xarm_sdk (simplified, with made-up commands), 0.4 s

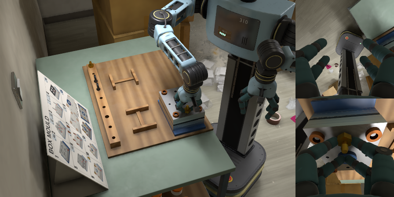R 442 11 112, -18 -26 -95, 83 -56 0, 18, tips 19 -17 130, 19 17 131, -19 7 127, -19 -7 127. L 421 279 246, -1 0 -100, 39 -92 0, 61, tips 19 39 131, 19 -39 131, -19 -38 131, -19 38 131. Base. Camera 1219 568 1037, -52 -51 -68, -68 73 -4
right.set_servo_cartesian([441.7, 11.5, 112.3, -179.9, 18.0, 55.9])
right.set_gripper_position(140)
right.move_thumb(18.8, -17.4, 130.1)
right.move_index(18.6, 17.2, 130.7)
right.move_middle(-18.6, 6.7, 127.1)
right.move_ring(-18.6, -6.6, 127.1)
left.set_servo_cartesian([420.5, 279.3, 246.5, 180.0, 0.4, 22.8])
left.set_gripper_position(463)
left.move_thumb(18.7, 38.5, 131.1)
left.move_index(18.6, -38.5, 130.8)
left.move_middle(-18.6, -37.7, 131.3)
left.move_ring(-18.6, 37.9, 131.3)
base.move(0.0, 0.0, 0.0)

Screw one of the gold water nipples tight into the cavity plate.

right.set_servo_cartesian([434.7, 27.3, 112.5, -180.0, 18.0, -9.2])
right.set_gripper_position(30)
right.move_thumb(18.9, -9.4, 127.5)
right.move_index(18.6, 3.6, 125.8)
right.move_middle(-18.6, 4.0, 126.0)
right.move_ring(-18.6, -3.8, 126.0)
left.set_servo_cartesian([420.4, 279.4, 246.4, 180.0, 0.4, 22.8])
left.set_gripper_position(466)
left.move_ring(-18.6, 38.0, 131.3)
base.move(0.1, 0.0, 0.0)
